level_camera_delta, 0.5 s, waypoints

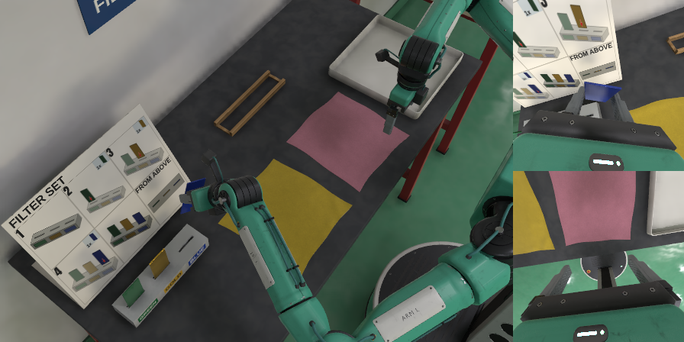R 362 1061 885, 0 100 0, 59 0 81, 110. L -152 1107 672, -56 71 43, 80 32 51, 50. Base. Camera 1267, 0 83 56, 100 0 0

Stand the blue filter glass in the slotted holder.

R500501500500500500500 L476534424530461476490 B500500500
